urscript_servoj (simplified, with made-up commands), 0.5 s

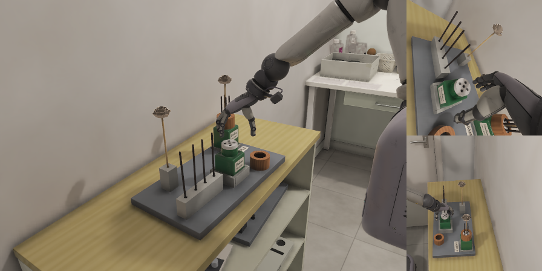R joints 156 25 4 113 4 -15 -49, 499 -156 154, -1 0 -100, 84 54 0, 72, tips 12 -3 104, 18 82 105, 4 81 105, -11 82 102. Torso joints 773. Base. Camera 40 543 548, 58 -69 -43, -78 -62 -5
servoj([2.7309, 0.4297, 0.0715, 1.9743, 0.0749, -0.2685, -0.8559])
rq_move(27)
set_thumb([0.012, -0.003, 0.104])
set_index([0.018, 0.082, 0.105])
set_middle([0.004, 0.081, 0.105])
set_ring([-0.011, 0.082, 0.102])
set_torso([0.773])
set_base([0.000, 0.000, 0.0000])

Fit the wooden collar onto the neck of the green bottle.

servoj([2.6484, 0.6707, 0.1706, 1.8153, -0.1013, -0.6125, -1.1901])
set_thumb([0.013, -0.003, 0.104])
set_ring([-0.010, 0.082, 0.102])
set_base([0.000, 0.000, 0.0001])
